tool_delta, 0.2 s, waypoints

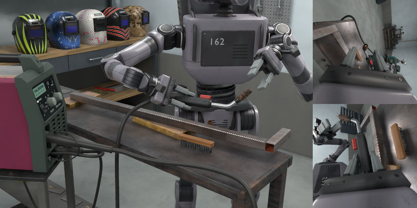R 110 413 1278, 90 42 13, -31 82 -48, 36. L 336 336 1267, -53 47 -70, -64 -77 -4, 50. Camera 568, 0 31 95, 100 0 0

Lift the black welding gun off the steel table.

R500498501499502505464 L501500509504500492500
